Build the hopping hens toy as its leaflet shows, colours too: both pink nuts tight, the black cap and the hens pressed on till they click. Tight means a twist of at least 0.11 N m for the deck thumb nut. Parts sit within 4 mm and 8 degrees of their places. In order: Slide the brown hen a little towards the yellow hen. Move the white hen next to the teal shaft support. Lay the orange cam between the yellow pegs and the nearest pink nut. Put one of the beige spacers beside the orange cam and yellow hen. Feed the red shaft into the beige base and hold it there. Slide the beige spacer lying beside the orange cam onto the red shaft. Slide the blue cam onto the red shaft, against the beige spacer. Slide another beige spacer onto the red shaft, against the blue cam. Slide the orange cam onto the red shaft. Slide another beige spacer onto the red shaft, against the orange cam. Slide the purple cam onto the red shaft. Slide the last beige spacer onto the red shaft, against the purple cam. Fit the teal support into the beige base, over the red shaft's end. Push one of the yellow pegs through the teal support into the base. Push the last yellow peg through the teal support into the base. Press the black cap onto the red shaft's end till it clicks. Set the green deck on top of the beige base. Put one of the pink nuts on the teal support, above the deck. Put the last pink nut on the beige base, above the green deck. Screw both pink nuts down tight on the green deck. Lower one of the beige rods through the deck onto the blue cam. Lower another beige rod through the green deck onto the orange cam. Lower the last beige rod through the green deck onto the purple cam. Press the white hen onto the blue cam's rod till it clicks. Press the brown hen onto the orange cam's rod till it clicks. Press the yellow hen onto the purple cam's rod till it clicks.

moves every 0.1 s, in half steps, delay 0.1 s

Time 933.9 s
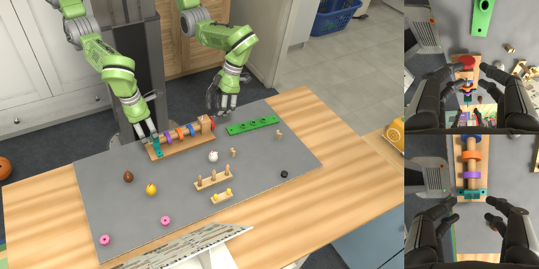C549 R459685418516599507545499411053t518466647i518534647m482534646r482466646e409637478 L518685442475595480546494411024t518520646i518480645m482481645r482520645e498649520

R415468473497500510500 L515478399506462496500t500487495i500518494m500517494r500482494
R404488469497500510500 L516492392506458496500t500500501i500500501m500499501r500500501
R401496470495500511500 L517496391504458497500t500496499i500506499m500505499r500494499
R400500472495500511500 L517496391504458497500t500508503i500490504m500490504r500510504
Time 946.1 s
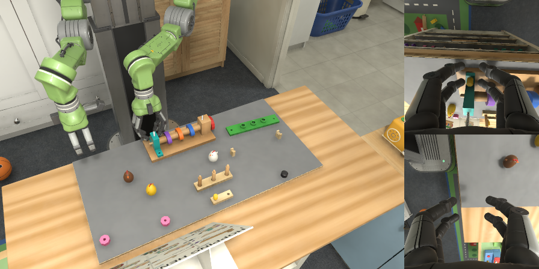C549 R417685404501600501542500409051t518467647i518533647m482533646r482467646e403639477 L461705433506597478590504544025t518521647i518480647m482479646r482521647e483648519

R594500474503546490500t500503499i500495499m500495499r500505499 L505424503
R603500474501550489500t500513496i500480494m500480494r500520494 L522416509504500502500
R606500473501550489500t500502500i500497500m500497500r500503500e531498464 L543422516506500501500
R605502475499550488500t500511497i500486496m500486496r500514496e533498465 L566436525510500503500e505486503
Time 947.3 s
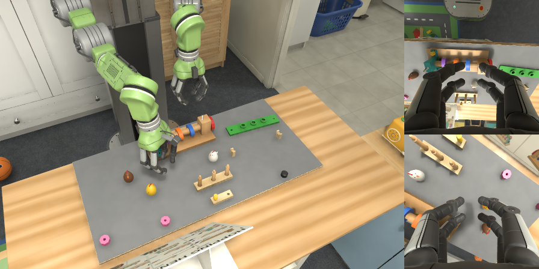C549 R480686386517598490445500416025t518479647i518520647m482520646r482480647e425631456 L497673446501600495589502545025t518521647i518480647m482479646r482521647e490634522

R604502472490548493500 L538514514506500501500
R602508473490546493500 L516512508
R595524477490542493500
R576548481492534494500
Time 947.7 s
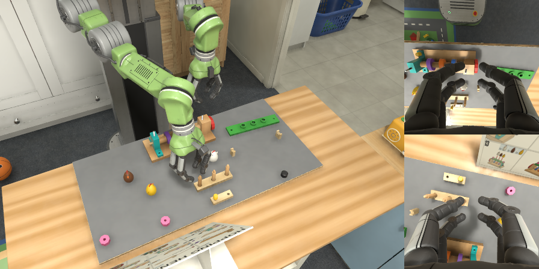C549 R501688380515597479420500440025t518479647i518520647m482520646r482480647e439626450 L506675449499600500589501545025t518521647i518480647m482479646r482521647e492635522

R553564488494524495500
R527562495495514496500
R508548497
R498528499
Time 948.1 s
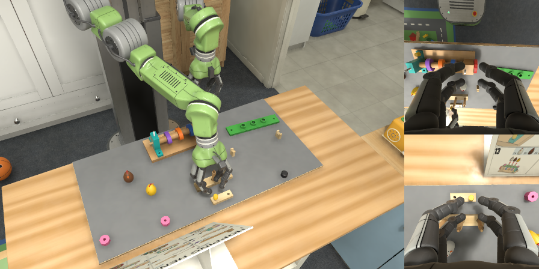C549 R514699376513595473410500456025t518479647i518520647m482520646r482480647e451622445 L506675449500600500589500545025t518521647i518480647m482479646r482521647e492635522

R497512501
hold
L499500502
R497498501
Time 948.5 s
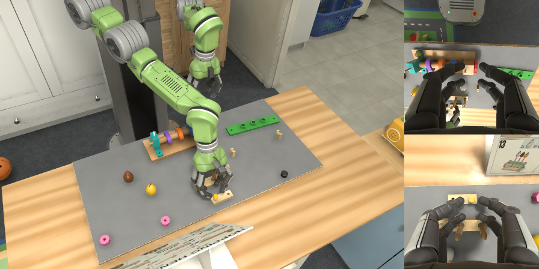C549 R514703376514595472410500456025t518479647i518520647m482520646r482480647e451623445 L506675449500600500589500545025t518521647i518480647m482479646r482521647e492635522

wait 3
L497498501
R496498503 L496498500
hold
hold
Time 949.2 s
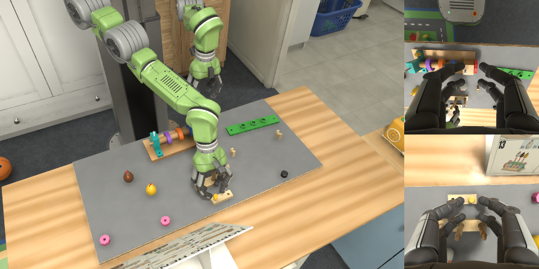C549 R514703376514595472410500456025t518479647i518520647m482520646r482480647e451623445 L506675449500600500589500545025t518521647i518480647m482479646r482521647e492635522

R497496501
hold
R496504503
R496516503
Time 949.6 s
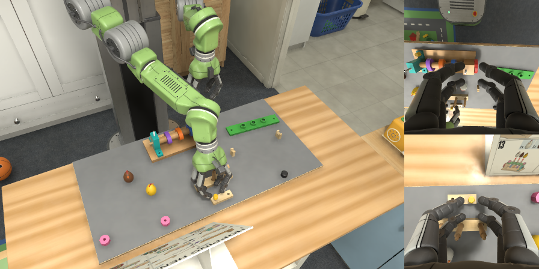C549 R514703376514595472410500456025t518479647i518520647m482520646r482480647e451623445 L506675449500600500589500545025t518521647i518480647m482479646r482521647e492635522

R497520501
R497516501
R497508501
R496504503
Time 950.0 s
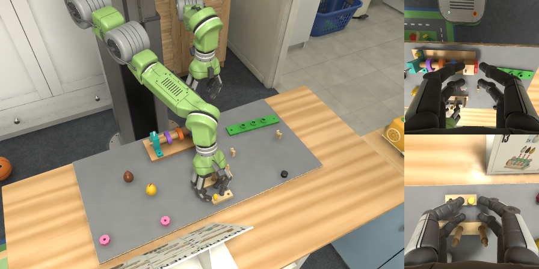C549 R514707376514595472410500456025t518479647i518520647m482520646r482480647e452623444 L506675449500600500589500545025t518521647i518480647m482479646r482521647e492635522

hold
hold
Rt500503500i500497500m500497500r500503500
Rt500505500i500495500m500495500r500505500
Rt500505500i500495500
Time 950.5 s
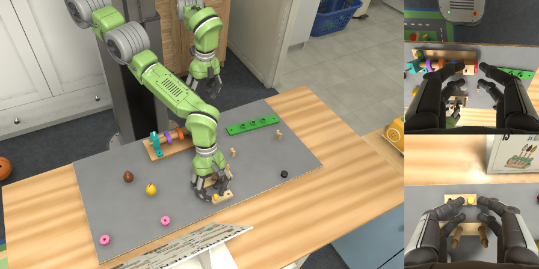C549 R514708376514595472410500456022t518481647i518519647m482519647r482481647e452623444 L506675449500600500589500545025t518521647i518480647m482479646r482521647e492635522

Rt500505500i500495500m500495500r500505500
Rt500505500i500495500m500495500r500505500
Rt500505500i500495500m500495500r500505500
Rt500500499i500499500m500495500r500505500
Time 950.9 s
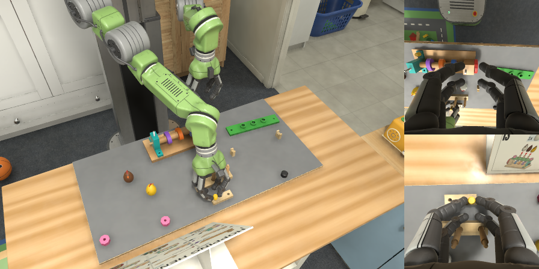C549 R514708376514595472410500456012t518487647i518514647m482513647r482487647e452623444 L506675449500600500589500545025t518521647i518480647m482479646r482521647e492635522

Rt500499499i500500499m500495500r500505500
R496500503m500495500r500505500
Rm500495500r500505500
Rt500502499i500495498m500497498r500503498
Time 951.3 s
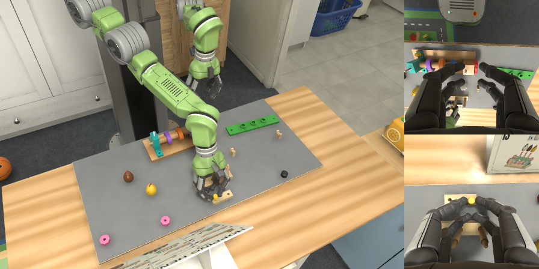C549 R514708376514595472410500456013t518486646i518514647m482507647r482492647e452624444 L506675449500600500589500545025t518521647i518480647m482479646r482521647e492635522

Rt500506498i500490497m500493496r500507496
Rt500507498i500489496m500492495r500508495
hold
Ri500491497
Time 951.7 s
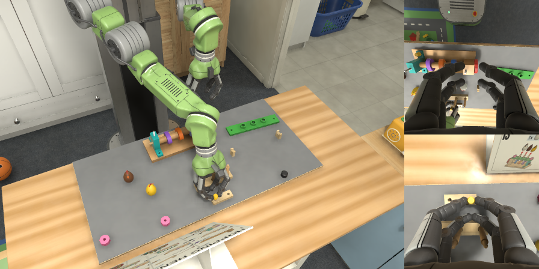C549 R514708376514595472410500456010t518487646i518512646m482506645r482494645e451624444 L506675449500600500589500545025t518521647i518480647m482479646r482521647e492635522

hold
hold
R499482502
R499464502
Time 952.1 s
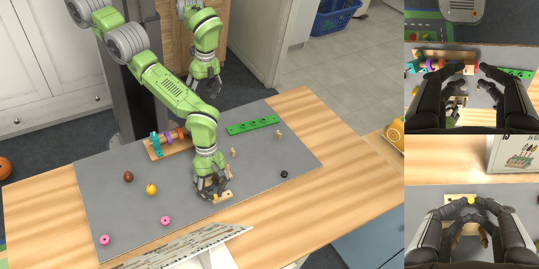C549 R514708376514595472410500456010t518487646i518512646m482506645r482494645e451624444 L506675449500600500589500545025t518521647i518480647m482479646r482521647e492635522

R496442503
R494428504500496500500
R484424510500480500500
R470432517499462502500
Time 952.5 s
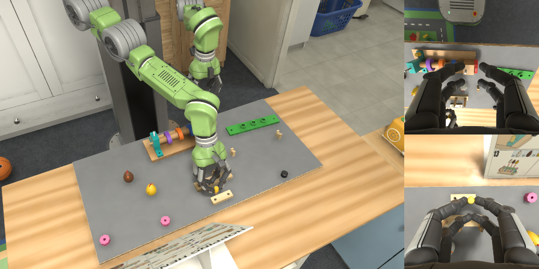C549 R513695376515595472411500454010t518487646i518512646m482506645r482494645e449623446 L506675449500600500589500545025t518521647i518480647m482479646r482521647e492635522

R459454520501450503500
R457472519502444501500e456522512
R459488520502440501500e459524507
R459494520502440501500e464520505
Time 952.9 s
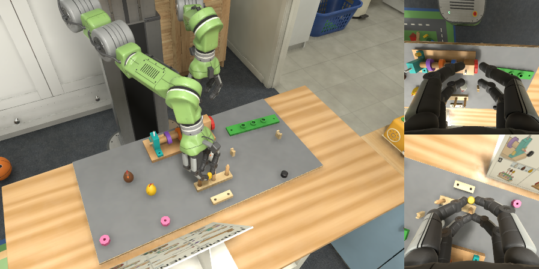C549 R506687381523595479433500425010t518487646i518512646m482506645r482494645e440626450 L506675449500600500589500545025t518521647i518480647m482479646r482521647e492635522

R459496520502440501500
R462498519500440500500
R462500519500440500500
R464500520502440501500
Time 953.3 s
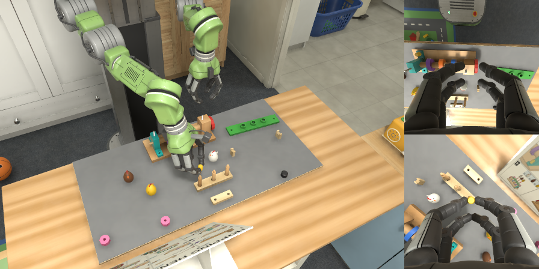C549 R499686385530595490470499404010t518487646i518512646m482506645r482494645e433630452 L506675449500600500589500545025t518521647i518480647m482479646r482521647e492635521

R465500518502440501500
R467498518502440501500
R467500518500440500500
R469498518500442500500
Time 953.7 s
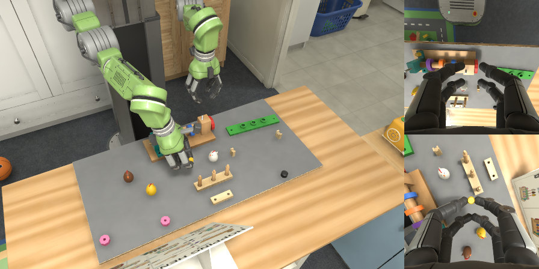C549 R492686389531595504513499401010t518487646i518512646m482506645r482494645e429631451 L506675449500600500589500545025t518521647i518480647m482479646r482521647e492635521

R471500519502442501500
R473498520502442501500
R473498520502442501500
R474498521500442500500
